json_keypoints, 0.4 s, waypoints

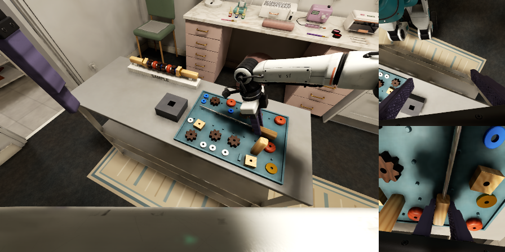R 464 -286 773, -24 -43 -87, 87 -49 0, 27. L 300 270 1084, 0 0 -100, -11 99 0, 128. Camera 142 0 1258, 57 0 -82, 0 -100 0
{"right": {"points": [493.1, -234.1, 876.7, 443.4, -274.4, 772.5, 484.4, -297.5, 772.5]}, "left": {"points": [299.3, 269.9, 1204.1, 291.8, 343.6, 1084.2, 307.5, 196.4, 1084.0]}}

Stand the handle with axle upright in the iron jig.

{"right": {"points": [499.6, -209.6, 939.4, 465.5, -249.7, 831.0, 483.3, -259.7, 831.1]}}
